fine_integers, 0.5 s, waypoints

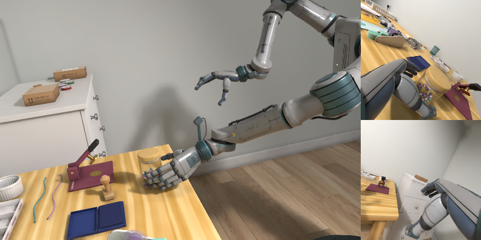R 608 32 189, 59 26 -77, 81 -10 58, 93, tips 15 -7 122, 21 101 119, 4 102 123, -13 103 119, -28 100 99. L 737 384 61, 93 -17 -34, -16 -98 7, 93, tips 15 8 122, 21 -102 119, 4 -103 123, -12 -103 119, -28 -100 99. Camera 458 1170 493, 22 -92 -33, -97 -20 -11
60845,3234,18864,19606,19265,9385,9310,1527,-723,12223,2098,10093,11950,357,10199,12315,-1296,10293,11924,-2836,9972,9946,73743,38448,6102,24499,-1341,17133,9310,1481,841,12169,2148,-10203,11929,357,-10344,12318,-1241,-10339,11921,-2849,-9986,9940

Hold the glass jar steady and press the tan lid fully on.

60810,3237,18890,19604,19257,9381,9310,1529,-783,12205,2096,10095,11948,396,10245,12304,-1288,10267,11913,-2821,9971,9943,65293,34755,8155,24478,-1353,17137,9310,1444,921,12192,2105,-10256,11941,363,-10339,12322,-1231,-10406,11978,-2851,-9992,9914
